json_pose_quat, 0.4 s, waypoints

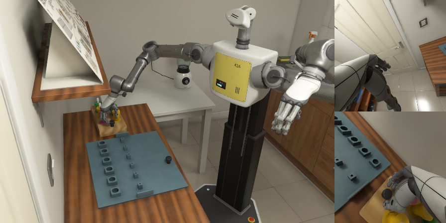R 503 -553 964, -24 5 -97, 95 -18 -24, 41, tips 14 22 134, 25 79 135, 6 80 135, -11 43 69. L 510 482 1426, 0 0 -100, -100 0 0, 104, tips 9 10 133, 25 -112 135, 7 -113 135, -11 -113 131. Base. Camera 1328 794 1901, -60 -63 -49, -73 68 2
{"right": {"position": [0.503, -0.553, 0.964], "rotation": [0.095, -0.764, -0.633, 0.079], "gripper": 0.041, "thumb": [0.014, 0.022, 0.134], "index": [0.025, 0.079, 0.135], "middle": [0.006, 0.080, 0.135], "ring": [-0.011, 0.043, 0.069]}, "left": {"position": [0.510, 0.482, 1.426], "rotation": [0.001, 0.707, -0.707, -0.001], "gripper": 0.104, "thumb": [0.009, 0.010, 0.133], "index": [0.025, -0.112, 0.135], "middle": [0.007, -0.113, 0.135], "ring": [-0.011, -0.113, 0.131]}, "base": [0.000, 0.000, 0.000]}

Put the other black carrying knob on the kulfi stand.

{"right": {"position": [0.496, -0.483, 0.991], "rotation": [0.082, -0.705, -0.700, 0.076], "gripper": 0.046, "thumb": [0.013, 0.019, 0.134], "index": [0.026, 0.082, 0.135], "middle": [0.006, 0.082, 0.135], "ring": [-0.011, 0.043, 0.071]}, "left": {"rotation": [0.001, 0.707, -0.707, 0.000]}}
